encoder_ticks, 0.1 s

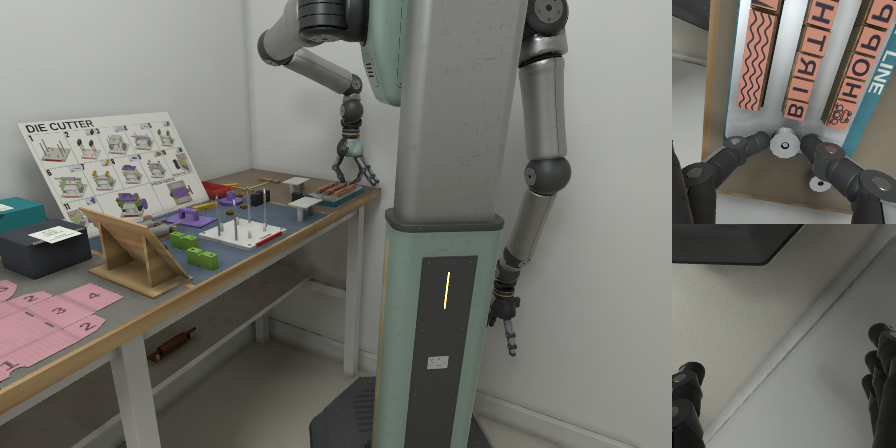R joints -17 10 -2 46 -6 -28 2, 150 -333 434, 1 -5 -100, 99 11 0, 126, tips 0 -75 145, 23 74 147, 0 74 147, -23 74 147. L joints 82 24 -108 93 -70 -9 42, 492 108 860, -1 1 -100, 45 89 1, 23, tips 0 22 144, 23 -96 135, 0 -19 146, -23 -94 136. Torso joints 815. Base. Camera -908 322 1207, 93 -11 -34, -11 -99 2
1856,2159,2022,2571,1975,1727,2072,126,0,-75,145,23,74,147,0,74,147,-23,74,147,2979,2319,822,3111,1250,1950,2532,23,0,22,144,23,-96,135,0,-19,146,-23,-94,136,815,0,0,2048

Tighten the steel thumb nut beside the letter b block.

1854,2159,2022,2575,1974,1725,2072,126,0,-75,145,23,74,147,0,74,147,-23,74,147,2959,2325,852,3106,1228,1934,2811,24,0,22,144,23,-103,129,0,-19,146,-23,-103,129,815,0,0,2048
